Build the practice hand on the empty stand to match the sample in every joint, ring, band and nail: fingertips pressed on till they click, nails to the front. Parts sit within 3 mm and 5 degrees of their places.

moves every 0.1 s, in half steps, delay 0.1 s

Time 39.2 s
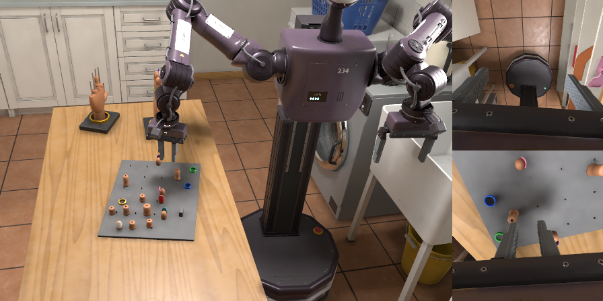C536 R468721527499600500402499518028e473622596 L619668471500600500400500490110e648602543

R519526504
hold
R503500503
hold
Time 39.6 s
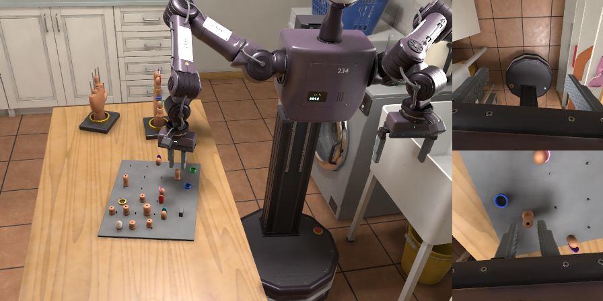C536 R474727527500600500402500518028e471624595 L618668471500600500400500490110e648602543

hold
R501510502
R500522500
R501526502
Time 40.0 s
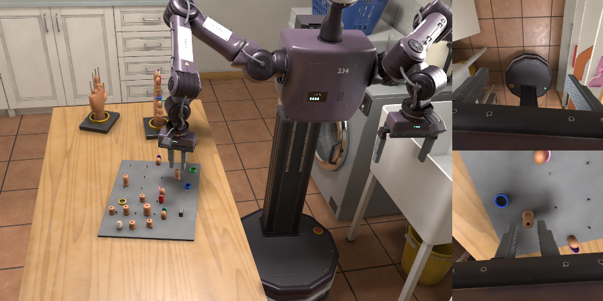C536 R474728527500600499402500518028e471625594 L619668471500600500400500490110e648602543

R501524502
R501516504
R501510504
hold
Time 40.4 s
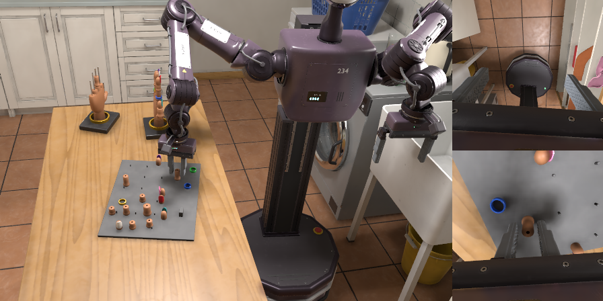C536 R473733527500600500402500518028e470627592 L619668471500600500400500490110e648602543

hold
R501498502500500500472
hold
hold
R503498503
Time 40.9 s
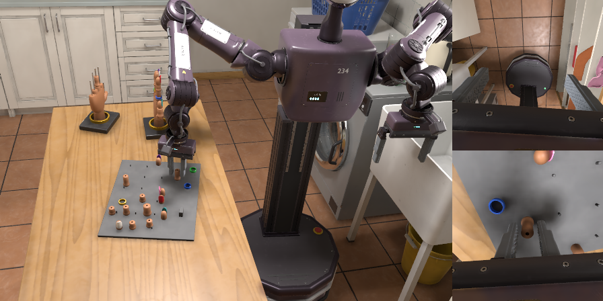C536 R473734527500600500402500518023e470627592 L619668471500600500400500490110e648602543

hold
hold
hold
hold
R496476501
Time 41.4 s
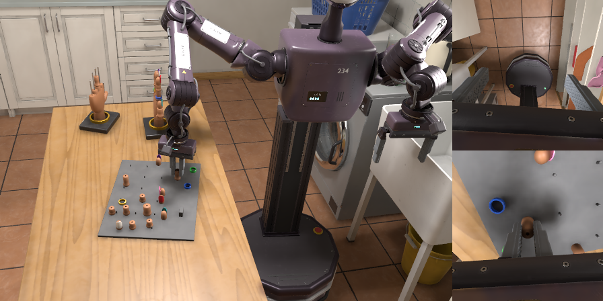C536 R473734527500600500402500518016e470627592 L619668471500600500400500490110e648602543

R487454501
R464442501
R437438503
R420440505
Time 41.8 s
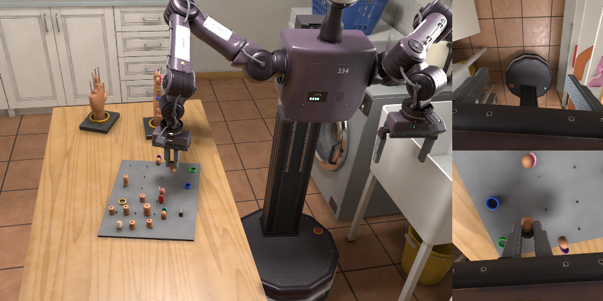C536 R467724527500600500402500517016e472624595 L619668471500600500400500490110e648602543

R414446509
R411450515
R412452521
R414452526
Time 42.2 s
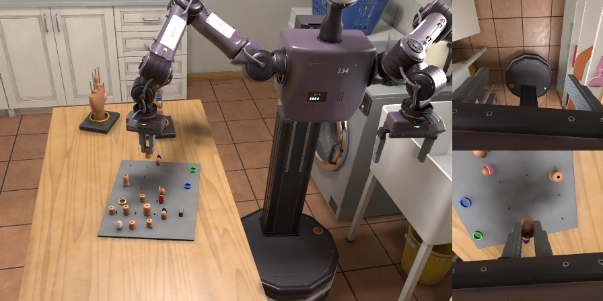C536 R448713529500600500402500517016e475619596 L618668471500600500400500490110e648602543

R417452534
R417450540
R421452545500500500500
R425454550
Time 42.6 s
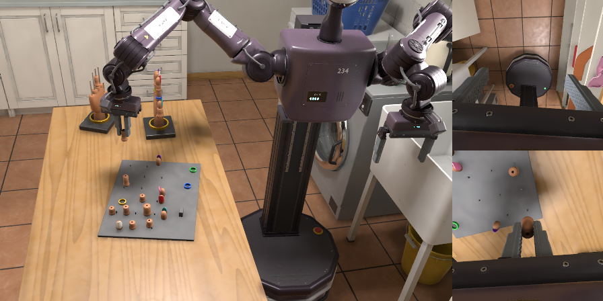C536 R429702537500600500402500517016e477615594 L619668471500600500400500490110e649602543

R426454558
R431454565
R436456569
R442456573
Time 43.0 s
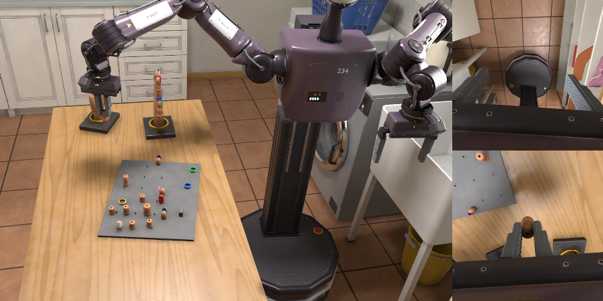C536 R413692550500600500401500517016e479612590 L619668471500600500400500490110e649602543

R446458578
R453460584
R458462587e497502475
R462460592
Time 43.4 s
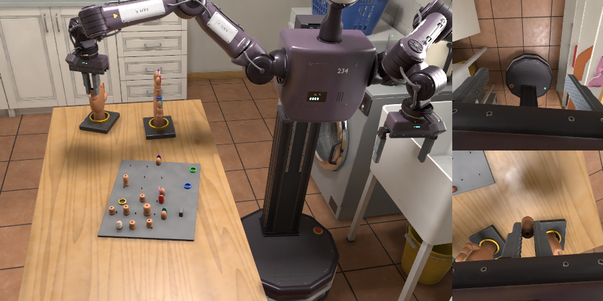C536 R401684567500600500401500517016e479612584 L619668471500600500400500490110e649602543

R469460593
R476462595
R479464596
R486470591
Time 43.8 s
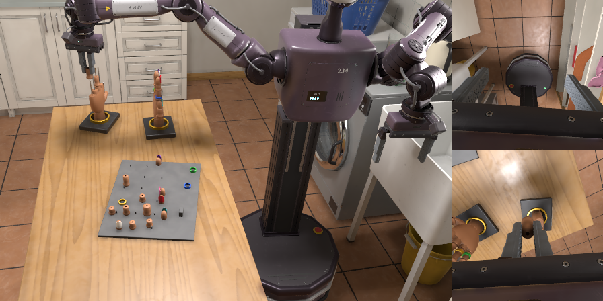C536 R394675587500600500401500517016e477613582 L619668471500600500400500490110e649602543

R491480583
R496498562
R499510537
R500508517
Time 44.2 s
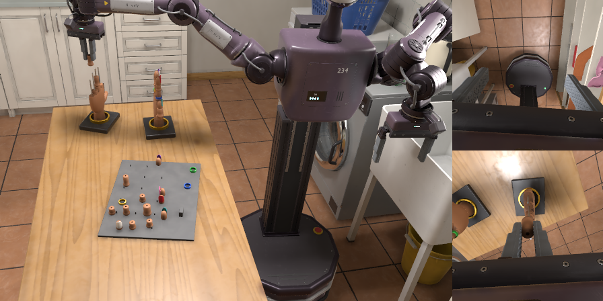C536 R392673603500600500401500517016e475617585 L619668471500600500401500490110e649602543

hold
hold
hold
R505512502498502501500
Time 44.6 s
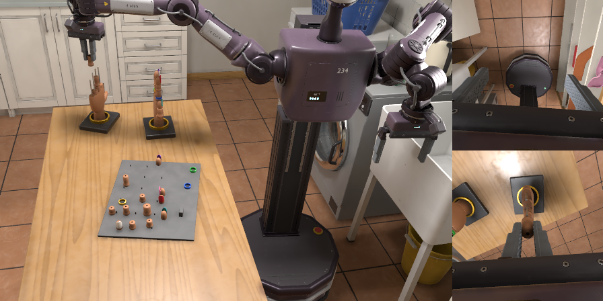C536 R392673604500600500401500517016e474617586 L619668471500600500400500490110e649602543

R506526504
R503526503
R503518503
R503512501
